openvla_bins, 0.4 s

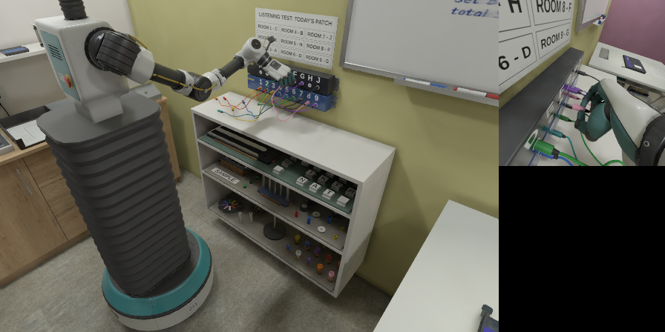R 171 -354 1362, 38 59 72, 72 29 -62, 0, tips 17 35 106, 19 55 108, 6 45 63, -10 43 56, -22 42 51. Base. Camera 1549, -3 -81 -58

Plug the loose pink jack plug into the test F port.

136 125 133 126 129 130 0 128 128 128 128 128 128 128 128 128 128 128 128 128 128 128 128 128 128
